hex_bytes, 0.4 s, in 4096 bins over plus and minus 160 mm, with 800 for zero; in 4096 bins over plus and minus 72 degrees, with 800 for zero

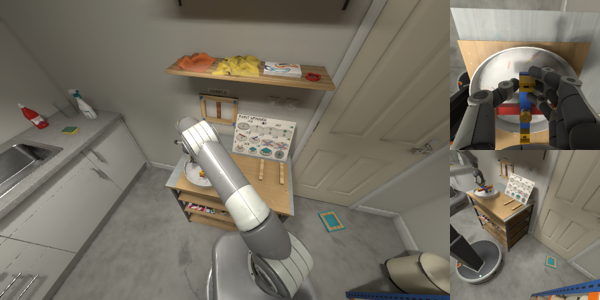R -214 802 653, 2 100 2, 27 -2 96, 25, tips 0 -22 176, 30 15 176, 0 26 179, -30 15 176. Base. Camera 1760, 0 74 67, 100 0 0

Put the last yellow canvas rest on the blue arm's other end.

806803800800800800D0880077A8228008117FF8008CC8358008237FF800800800
